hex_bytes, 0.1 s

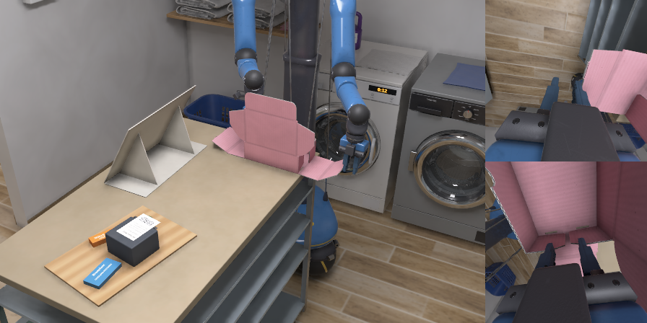R 38 1083 2001, 1 100 0, -50 1 -87, 44. L 394 1131 1792, -5 100 -3, -86 -3 51, 28. Base. Camera 1169, 0 52 85, 100 1 0

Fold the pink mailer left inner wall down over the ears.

80080080080080080083D80C84379476482E8099DF800800800
